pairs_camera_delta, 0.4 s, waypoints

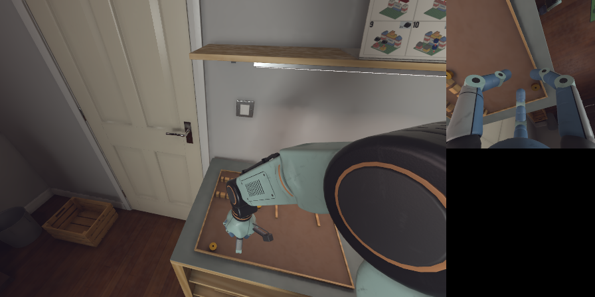R 55 307 610, 0 80 60, -92 23 -30, 38, tips 0 -27 146, 24 13 146, -24 14 147. Base. Camera 1574, 0 -80 -60

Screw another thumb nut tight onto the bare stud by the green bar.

position x=-54 y=+3 z=+15 rotation rx=+0.1 ry=-26.7 rz=-19.3 grip=-1 thumb thumb_x=+0 thumb_y=-1 thumb_z=+0 index index_x=+0 index_y=-1 index_z=+0 middle middle_x=+0 middle_y=+0 middle_z=+0 | base forward=+0 left=-1 turn_left=+0.0
